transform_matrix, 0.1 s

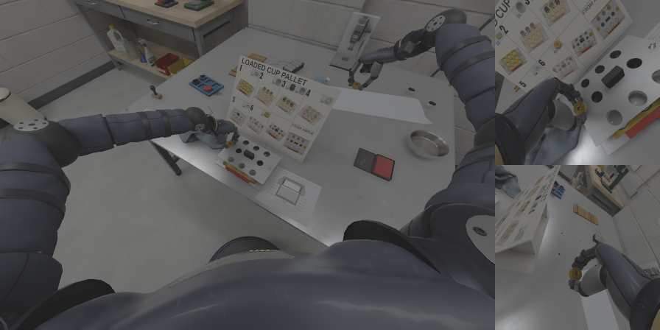R 601 -523 984, 0 0 -100, 90 43 0, 23, tips 15 28 124, 23 65 125, 7 67 126, -10 42 56, -22 41 51. L 564 -24 799, 0 0 -100, -55 84 0, 23, tips 16 -28 124, 23 -66 124, 6 -65 125, -10 -42 56, -22 -42 51. Base. Camera 116 -13 1355, 51 -10 -86, -19 -98 0
right matrix: -0.435 0.900 0.003 0.601 0.900 0.435 -0.001 -0.523 -0.003 0.002 -1.000 0.984; gripper: 0.023; thumb: 0.015 0.028 0.124; index: 0.023 0.065 0.125; middle: 0.007 0.067 0.126; ring: -0.010 0.042 0.056; little: -0.022 0.041 0.051
left matrix: -0.837 -0.547 -0.004 0.564 -0.547 0.837 -0.001 -0.024 0.003 0.002 -1.000 0.799; gripper: 0.023; thumb: 0.016 -0.028 0.124; index: 0.023 -0.066 0.124; middle: 0.006 -0.065 0.125; ring: -0.010 -0.042 0.056; little: -0.022 -0.042 0.051
base: 0.000 0.000 0.000

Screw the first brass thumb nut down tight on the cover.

right matrix: -0.435 0.900 0.002 0.601 0.900 0.435 -0.001 -0.523 -0.002 0.002 -1.000 0.984; gripper: 0.008; thumb: 0.015 0.038 0.122; index: 0.023 0.059 0.124; middle: 0.007 0.061 0.124; little: -0.021 0.041 0.052
left matrix: -0.802 -0.597 -0.004 0.564 -0.597 0.802 -0.001 -0.024 0.003 0.002 -1.000 0.799; gripper: 0.008; thumb: 0.014 -0.041 0.120; index: 0.023 -0.061 0.123; middle: 0.006 -0.060 0.123; ring: -0.011 -0.043 0.056; little: -0.021 -0.041 0.051
